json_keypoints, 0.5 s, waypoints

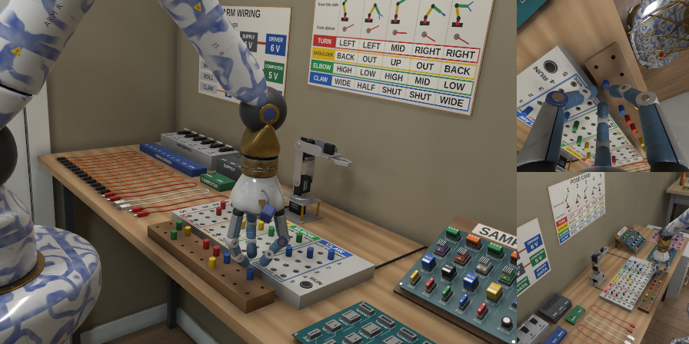R 444 -123 37, 1 0 -100, -50 86 0, 22, tips 0 -19 146, 16 9 147, -17 9 147. Base. Camera -33 -687 415, 62 73 -29, 78 -63 7
{"arm": {"points": [443.4, -123.5, 157.3, 455.0, -141.3, 37.4, 433.9, -105.3, 37.3], "thumb": [0.0, -18.6, 146.4], "index": [16.4, 9.4, 146.7], "middle": [-16.6, 9.4, 146.6]}, "base": [0.0, 0.0, 0.000]}

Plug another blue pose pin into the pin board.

{"arm": {"points": [436.8, -127.0, 151.5, 446.8, -143.8, 31.5, 427.3, -110.4, 31.5], "thumb": [0.0, -16.6, 146.4], "index": [13.4, 8.4, 146.7], "middle": [-13.6, 8.4, 146.6]}, "base": [0.2, 0.1, 0.000]}
